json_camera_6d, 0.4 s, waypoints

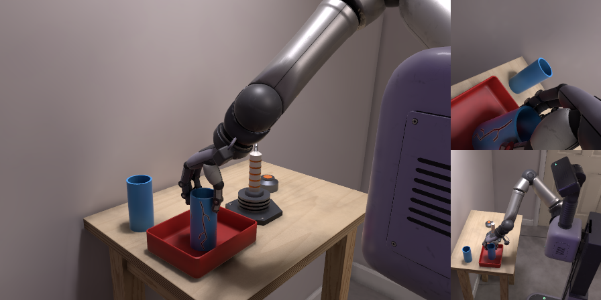R -40 89 658, -1 95 31, -81 -19 56, 42, tips 13 11 104, 18 66 105, 3 66 105, -11 60 102. Base. Camera 380, 1 -95 -31
{"arm": {"position": [-0.040, 0.089, 0.658], "rotation": [-0.589, 0.245, -0.770, -0.808, -0.193, 0.556], "gripper": 0.042, "thumb": [0.013, 0.011, 0.104], "index": [0.018, 0.066, 0.105], "middle": [0.003, 0.066, 0.105], "ring": [-0.011, 0.060, 0.102]}, "base": [0.000, 0.000, 0.000]}

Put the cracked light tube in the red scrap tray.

{"arm": {"position": [-0.041, 0.090, 0.658], "rotation": [-0.603, 0.241, -0.761, -0.798, -0.197, 0.570], "gripper": 0.040, "thumb": [0.013, 0.010, 0.104], "index": [0.018, 0.067, 0.105], "middle": [0.003, 0.067, 0.106], "ring": [-0.011, 0.061, 0.102]}, "base": [0.000, 0.001, 0.001]}
